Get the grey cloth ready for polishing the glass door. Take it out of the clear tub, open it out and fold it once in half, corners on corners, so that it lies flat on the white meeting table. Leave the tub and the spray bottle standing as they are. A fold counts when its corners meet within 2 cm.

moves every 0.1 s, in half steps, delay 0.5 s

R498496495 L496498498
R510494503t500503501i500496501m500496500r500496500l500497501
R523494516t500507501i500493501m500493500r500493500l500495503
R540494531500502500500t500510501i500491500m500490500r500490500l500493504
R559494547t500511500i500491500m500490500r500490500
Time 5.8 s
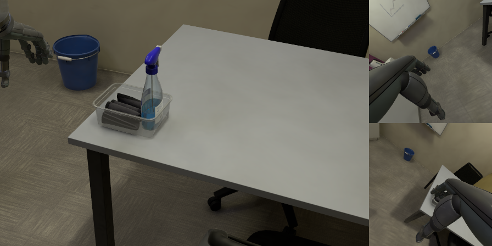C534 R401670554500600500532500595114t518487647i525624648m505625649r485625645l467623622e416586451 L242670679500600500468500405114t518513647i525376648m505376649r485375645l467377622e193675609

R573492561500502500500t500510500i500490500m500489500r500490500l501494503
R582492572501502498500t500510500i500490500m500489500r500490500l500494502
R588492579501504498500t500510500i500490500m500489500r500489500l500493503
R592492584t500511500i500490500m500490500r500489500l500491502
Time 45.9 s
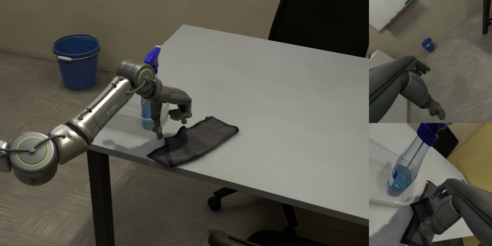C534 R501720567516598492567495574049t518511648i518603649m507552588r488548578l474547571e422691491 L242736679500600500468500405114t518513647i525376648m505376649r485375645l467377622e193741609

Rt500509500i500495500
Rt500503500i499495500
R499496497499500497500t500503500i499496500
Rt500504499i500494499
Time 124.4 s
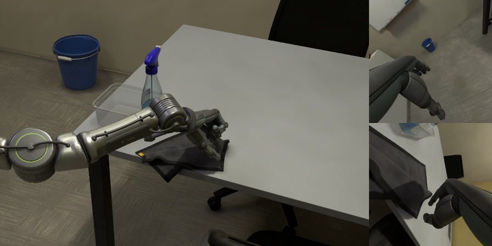C534 R531725545560580493517497599013t518533648i518577649m508552589r488548578l475547571e422688486 L242736679500600500468500405114t518513647i525376648m505376649r485375645l467377622e193742609

R499536502499498497500
R497534501499498497500
R497528501501498498500
R497518501
hold
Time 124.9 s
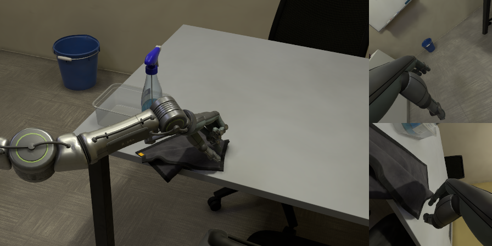C534 R531728546560580493516497599013t518533648i518577649m508552589r488548578l475547571e422689487 L242736679500600500468500405114t518513647i525376648m505376649r485375645l467377622e193741609

R496500498
Rt502500500
Ri500501500
R496500498t502501500i500499500
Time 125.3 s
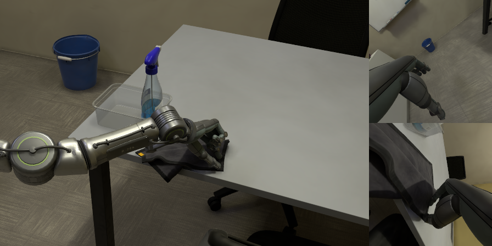C534 R532734546561579494514497599013t517533648i518577649m508552589r488548578l475547571e422692489 L242736679500600500468500405114t518513647i525376648m505376649r485375645l467377622e193741609

R496502498t501504500i500496500
hold
Rt502504500i501496500
R496502498t502504500i501495500
Rt502504500
Rt502504500i501495500
Rt501504500i500494500
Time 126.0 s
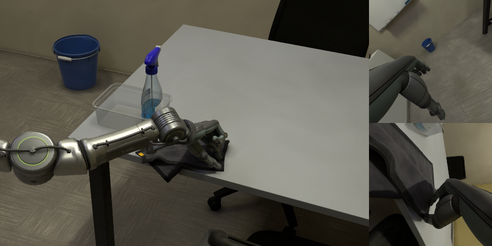C534 R532734546561579494514497599012t516534648i518576649m508552589r488548578l475547571e422692489 L242736679500600500468500405114t518513647i525376648m505376649r485375645l467377622e193742609

Ri500494500
Rt501504500i501493499
Rt501504500i501492499
Rt501505500i501492499
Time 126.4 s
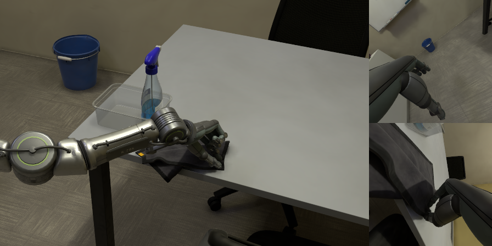C534 R532734546561579494514496599005t516539648i519572650m508552589r488548578l475547571e422693489 L242736679500600500468500405114t518513647i525376648m505376649r485375645l467377622e193741609

Rt501506500i500497499
Rt502503499i501495498
Rt503520493i504478492m500500498r500500498l500500498
Rt505537484i507463482m500500496r500500496l500500497
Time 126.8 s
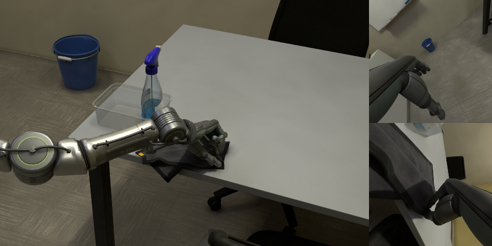C534 R532734547561579494514496599000t517542648i519568650m508552589r488548578l475547571e422693489 L242736679500600500468500405114t518513647i525376648m505376649r485375645l467377622e193742609

Rt507546478i509458475
Rm500500496r500500496l501501497
Rt507544478m500500496r500500497l501501497
Rm500500496r500500497l501501497
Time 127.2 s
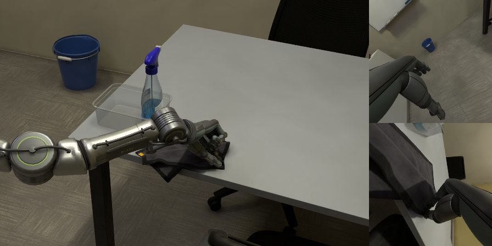C534 R531734547561579494514496599000t516542649i519565650m508552589r488548578l475547571e422693489 L242736679500600500468500405114t518513647i525376648m505376649r485375645l467377622e193742609

Rm500500496r500501497l500500497
Rm500500496r500501497
R496496500m500500496r500501497l500500497
R496484504m500500497r499501497
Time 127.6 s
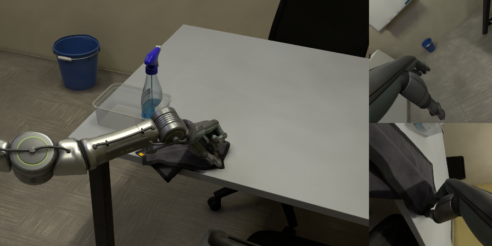C534 R532734546561579494514496599000t516545648i520561649m508552584r488548574l475547567e422693489 L242736679500600500468500405114t518513647i525376648m505376649r485375645l467377622e194742609

R493464514m500501497l500501498
R488442525501498498500r499501498
R482430540504496497500m500501499r500502499l500501499
R476432557505494498500l500501499
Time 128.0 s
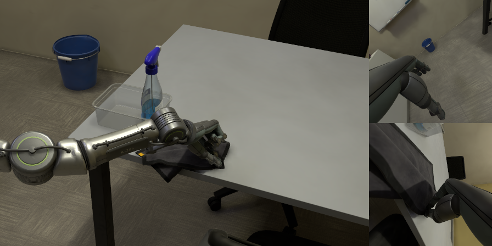C534 R531734546561579494514496599000t516545648i520562650m508552579r489548570l475548564e422693489 L242736679500600500468500405114t518513647i525376648m505376649r485375645l467377622e194741609

R471448573507492499500
R468462582509492500500
R470480583509492500500
R470496583510492498500
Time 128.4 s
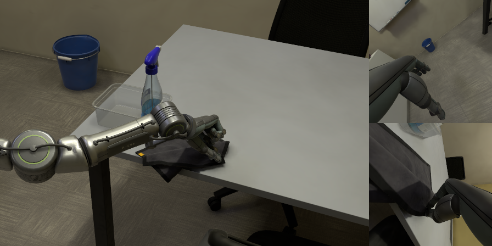C534 R531730549561579494514496599000t516546648i520562650m508553575r488549567l474549561e422691489 L242736679500600500468500405114t518513647i525376648m505376649r485375645l467377622e193741609

R470516579510490498500
R471528573510492498500
R475534564507492499500
R480538550
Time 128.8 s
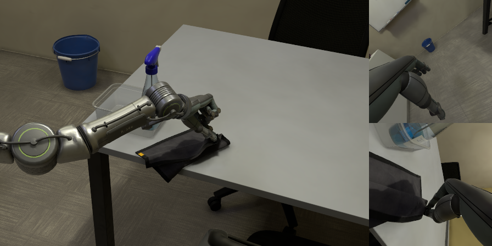C534 R526720563562579501509492599000t516546648i520562650m508553575r488551567l474550560e422689496 L242736679500600500468500405114t518513647i525376648m505376649r485375645l467377622e193742609

R483540539503496499500
R485538530
R489528521
hold
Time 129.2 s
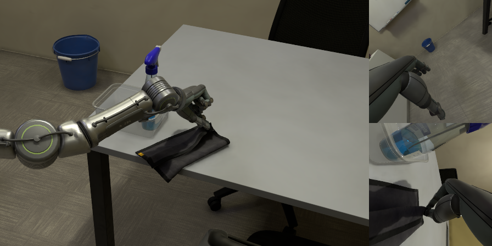C534 R522723577562578508504486599000t516546648i520562650m508553575r488551567l474550560e420693503 L242736679500600500468500405114t518513647i525376648m505376649r485375645l467377622e193741609

hold
hold
Rt507542478i509458475
Rt505529486i506471485m500499503r500499502l501499502
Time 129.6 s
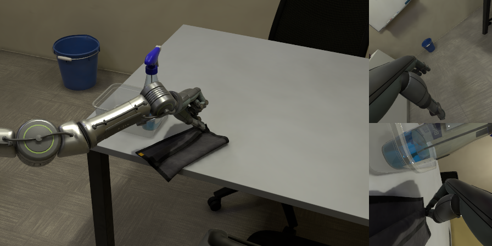C534 R520730584562578510502485599000t516546648i520562650m508553575r488551567l474550560e418695508 L242736679500600500468500405114t518513647i525376648m505376649r485375645l467377622e193742609

Rt503503497i501499497m500499507r500499505l501498507
Rt502483500i499520500m500497510r500497510
Rt502480500i498523499m500499507r500498508l501498507
Rt501479501i498523500r500499506l500499505
Rt501485500i499508500m500500503l500499503
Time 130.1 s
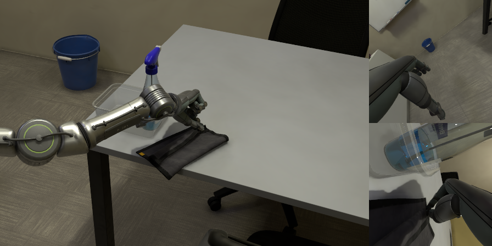C534 R520732586562578511502485599000t516546648i520562650m508553575r488551567l474550560e418696509 L242736679500600500468500405114t518513647i525376648m505376649r485375645l467377622e193741609

Rt501490500i500500501m500500503
Ri500497500m500501503
Rt502497501i500498500
Rt502500501
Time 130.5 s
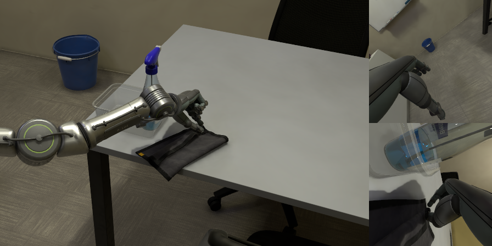C534 R520732586562578511502485599012t518534647i519578649m508551584r488548576l475547568e418696509 L242736679500600500468500405114t518513647i525376648m505376649r485375645l467377622e193741609

Rt502501501
Rt502502501
Rt502503501
Rt502504500
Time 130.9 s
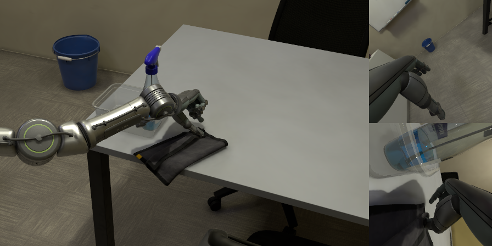C534 R520732586562578511502485599030t517521647i518586650m508551588r488548578l474546571e418696509 L242736679500600500468500405114t518513647i525376648m505376649r485375645l467377622e193741609

R496494498t502504500
R497476496t502504500
R496454494502502501500
R498434486502506505500t501502500
R496430476502510510500t500501500
R495446466501518516500t499500500
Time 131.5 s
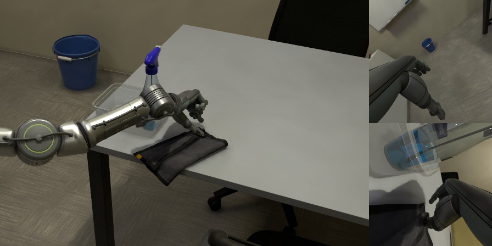C534 R520732586562578510502485599027t518523648i518585649m508552588r488548578l474546571e418696509 L242736679500600500468500405114t518513647i525376648m505376649r485375645l467377622e193742609

R491468460501524521500
R490484457501526525500
R491486455501528525500
R492488454501528525500
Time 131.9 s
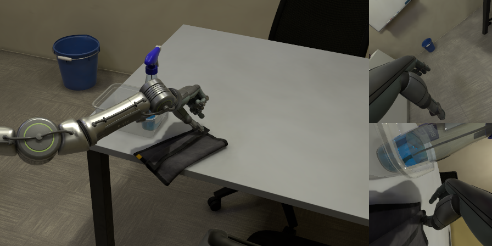C534 R520726585561578510503485599023t519527648i518585649m508552588r488548578l474546571e419694508 L242736679500600500468500405114t518513647i525376648m505376649r485375645l467377622e193742609

R491488455501528525500
R492488454502528528500
R491488455502528528500
R491488455501528525500
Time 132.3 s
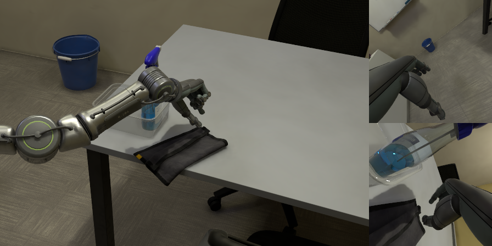C534 R519720578553585504517485597023t518527648i518585649m508552588r488548578l474546571e420690504 L242736679500600500468500405114t518513647i525376648m505376649r485375645l467377622e193742609

R490488457500526522500
R492490462499522520500
R494492472499516515500
R495494484500510509500
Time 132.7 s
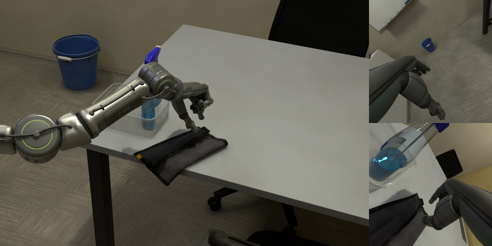C534 R517718570538592497536488593023t518527648i518585649m508552588r488548578l474546571e421687501 L242736679500600500468500405114t518513647i525376648m505376649r485375645l467377622e193741609

hold
hold
hold
hold
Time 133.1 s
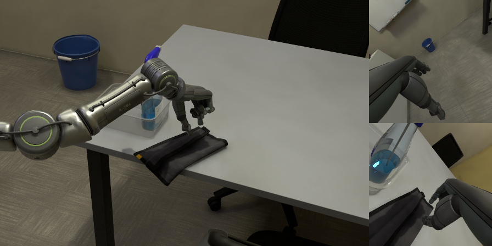C534 R515717562522597492553495585023t518527648i518585649m508552588r488548578l474546571e422683500 L242736679500600500468500405114t518513647i525376648m505376649r485375645l467377622e193741609

R494502490502506501500
R491510482503512504500
R487520473505520507500
R485526468507524508500
R482530464507528508500
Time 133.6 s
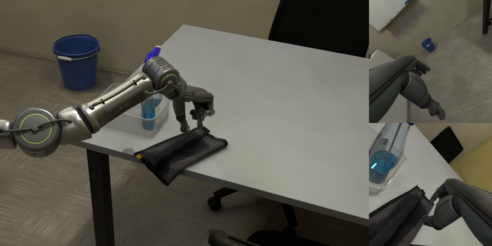C534 R515717561519598491556497583023t518527648i518585649m508552588r488548578l474546571e422682500 L242736679500600500468500405114t518513647i525376648m505376649r485375645l467377622e193742609

R482534464506528510500
R485538472505520507500
R490542479504512504500
R493542487
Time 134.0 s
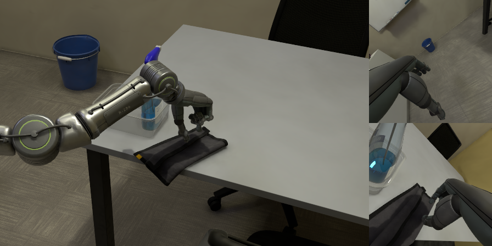C534 R513720557515599492564496577023t518527648i518585649m508552588r488548578l474546571e422686494 L242736679500600500468500405114t518513647i525376648m505376649r485375645l467377622e193741609

R495536493
R496522498
R496508498
hold
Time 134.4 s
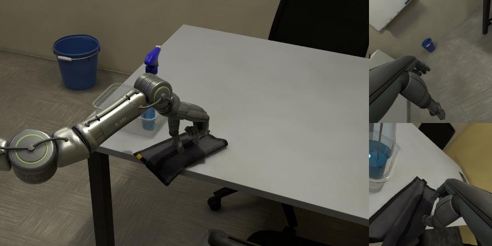C534 R511726553510599494573497568023t518527648i518585649m508552588r488548578l474546571e422689486 L242736679500600500468500405114t518513647i525376648m505376649r485375645l467377622e193741609

hold
hold
R498498499498500499500t500499500
R500500504496498498500
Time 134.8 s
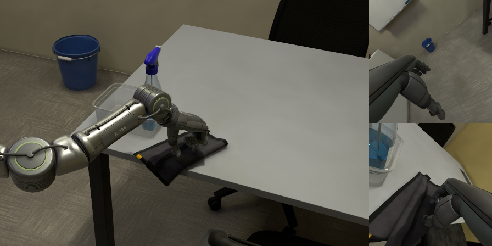C534 R510733552509599494574497567023t518527648i518585649m508552588r488548578l474546571e422693484 L242736679500600500468500405114t518513647i525376648m505376649r485375645l467377622e193741609

R502500510495494497500t499498499
R505500516494490495500
R507500521491486491500
R509500527490482488500
R511500532489480486500
R510500534489478486500t500501501
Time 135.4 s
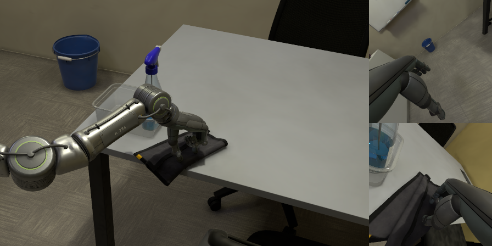C534 R511733552510599493574497567024t518527648i518585649m508552588r488548578l474546571e422693485 L242736679500600500468500405114t518513647i525376648m505376649r485375645l467377622e193742609

R512500535488478483500t501501501
R513502533488478483500i499501500
R511502532490480484500t501501500
R511500532490480484500t502501500
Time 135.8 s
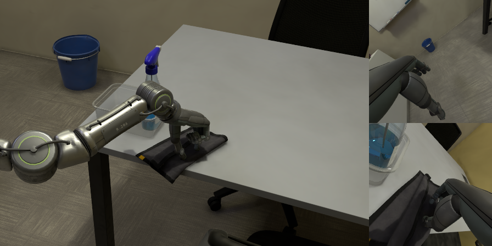C534 R513733556515598489567498574024t517526647i518584649m508552588r488548578l474546571e421693491 L242736679500600500468500405114t518513647i525376648m505376649r485375645l467377622e193742609

R511502532491478482500t502502500
R511500532491478482500i500501500
R510500529493480483500
R507500526495482484500
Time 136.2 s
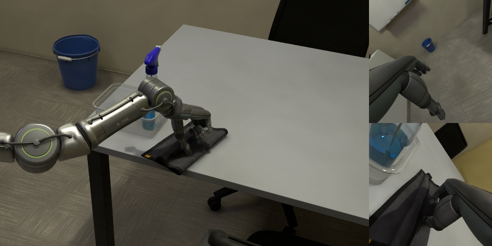C534 R516733562526595484556498583024t517526648i518584649m508552588r488548578l474546571e420693499 L242736679500600500468500405114t518513647i525376648m505376649r485375645l467377622e193742609

R506500519497486487500
R505500513498490490500t502501500
R503500508498494495500
hold
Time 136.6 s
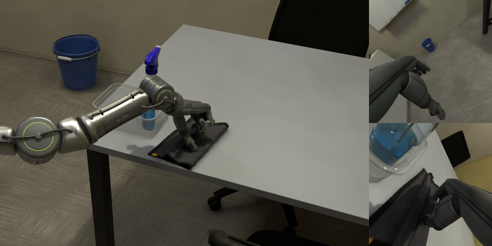C534 R519733569539591483544498590023t517527648i518585649m508552589r488548578l474546571e419692508 L242736679500600500468500405114t518513647i525376648m505376649r485375645l467377622e193742609

R497498501501498498500
hold
hold
hold
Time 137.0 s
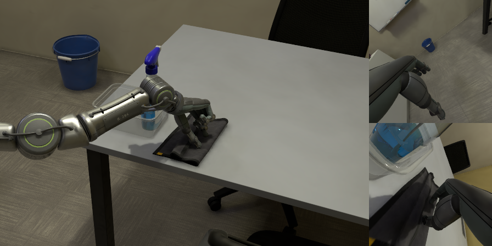C534 R521733572545588484537498593023t518527648i518585649m508552589r488548578l474546571e418692510 L242736679500600500468500405114t518513647i525376648m505376649r485375645l467377622e193742609

R495490493503500504500t502497499i501504500
R489484490503500508500t502492499i501508500
R485482486505502512500t501487500i500513500
R478486485506502514500t500486500i500509500
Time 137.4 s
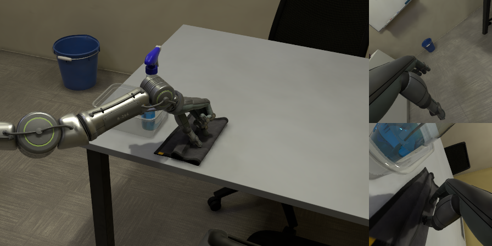C534 R521733572546587484536498593023t518527648i518585649m508552589r488548578l474546571e418692511 L242736679500600500468500405114t518513647i525376648m505376649r485375645l467377622e193742609

R475490483507500517500t499493500i500503500
R474494485506500519500t499500500i500499500
R471496490506500519500
R468494497506500519500
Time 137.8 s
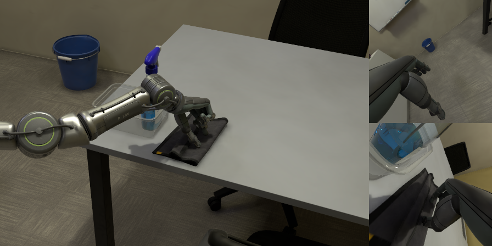C534 R520732572543589485536498593031t519523647i518591649m508552589r488548578l474546571e419691510 L242736679500600500468500405114t518513647i525376648m505376649r485375645l467377622e193742609

R466494501507500517500
R466494505509500518500
R466494505508500520500
R465494507506500519500
